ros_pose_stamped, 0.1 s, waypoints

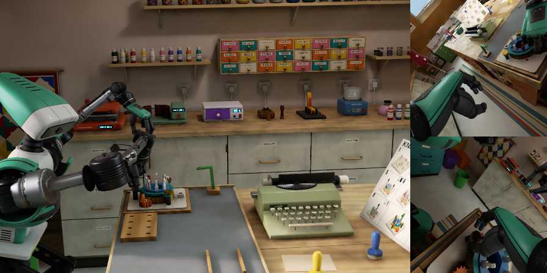R 396 149 83, 0 0 -100, -34 94 0, 34, tips 14 19 125, 23 68 125, 6 68 125, -10 43 56, -22 42 51. L 416 432 202, -1 0 -100, -91 41 1, 29, tips 15 -25 125, 23 -69 126, 6 -69 125, -10 -40 66, -21 -39 59. Base. Camera 528 -1712 701, 7 97 -23, 100 -8 -2
right_pose: {position: {x: 0.3958, y: 0.1485, z: 0.0827}, orientation: {x: 0.171, y: -0.985, z: 0.001, w: 0.002}}
right_gripper: {position: 0.0339}
right_thumb: {thumb_x: 0.0135, thumb_y: 0.0191, thumb_z: 0.1247}
right_index: {index_x: 0.0234, index_y: 0.0678, index_z: 0.1249}
right_middle: {middle_x: 0.0064, middle_y: 0.0682, middle_z: 0.1250}
right_ring: {ring_x: -0.0104, ring_y: 0.0426, ring_z: 0.0560}
right_little: {little_x: -0.0219, little_y: 0.0417, little_z: 0.0511}
left_pose: {position: {x: 0.4164, y: 0.4319, z: 0.2023}, orientation: {x: 0.542, y: -0.840, z: -0.003, w: 0.002}}
left_gripper: {position: 0.0293}
left_thumb: {thumb_x: 0.0149, thumb_y: -0.0247, thumb_z: 0.1246}
left_index: {index_x: 0.0231, index_y: -0.0693, index_z: 0.1255}
left_middle: {middle_x: 0.0061, middle_y: -0.0686, middle_z: 0.1249}
left_ring: {ring_x: -0.0097, ring_y: -0.0404, ring_z: 0.0658}
left_little: {little_x: -0.0211, little_y: -0.0395, little_z: 0.0590}
base: {forward: 0.0000, left: 0.0000, turn_left: 0.000}

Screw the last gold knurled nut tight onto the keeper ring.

right_pose: {position: {x: 0.3851, y: 0.1509, z: 0.0833}, orientation: {x: 0.175, y: -0.985, z: 0.003, w: -0.002}}
right_gripper: {position: 0.0311}
right_thumb: {thumb_x: 0.0169, thumb_y: 0.0214, thumb_z: 0.1244}
right_index: {index_x: 0.0234, index_y: 0.0675, index_z: 0.1249}
right_middle: {middle_x: 0.0064, middle_y: 0.0674, middle_z: 0.1250}
right_ring: {ring_x: -0.0106, ring_y: 0.0428, ring_z: 0.0558}
right_little: {little_x: -0.0214, little_y: 0.0417, little_z: 0.0510}
left_pose: {position: {x: 0.4169, y: 0.4315, z: 0.2024}, orientation: {x: 0.542, y: -0.840, z: -0.003, w: 0.002}}
left_gripper: {position: 0.0290}
left_thumb: {thumb_x: 0.0151, thumb_y: -0.0250, thumb_z: 0.1236}
left_index: {index_x: 0.0222, index_y: -0.0699, index_z: 0.1255}
left_middle: {middle_x: 0.0060, middle_y: -0.0684, middle_z: 0.1247}
left_ring: {ring_x: -0.0098, ring_y: -0.0405, ring_z: 0.0656}
left_little: {little_x: -0.0217, little_y: -0.0395, little_z: 0.0582}
base: {forward: 0.0002, left: 0.0002, turn_left: 0.000}
